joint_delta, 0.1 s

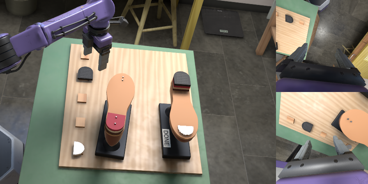R joints 146 32 47 88 101 106 -26, 513 -198 186, 0 -1 -100, 48 -88 1, 73. L joints 143 1 23 32 46 -149 73, 556 188 354, 0 0 -100, 0 100 0, 94. Torso joints 653. Base. Camera 324 -1273 1250, 21 64 -74, 98 -16 14

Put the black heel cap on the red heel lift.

R449469536550525410737500 L499500500499501499501500 B500500500
